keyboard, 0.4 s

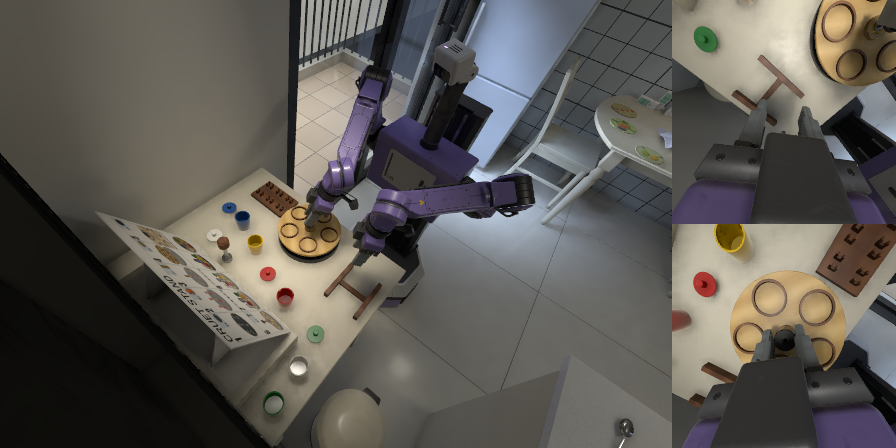R 22 776 617, -34 94 -1, -3 0 100, 31. L 161 719 460, -17 98 1, 11 0 99, 46. Base. Camera 885, 11 79 61, 99 -14 0

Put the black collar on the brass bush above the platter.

R> d2 f7 x31
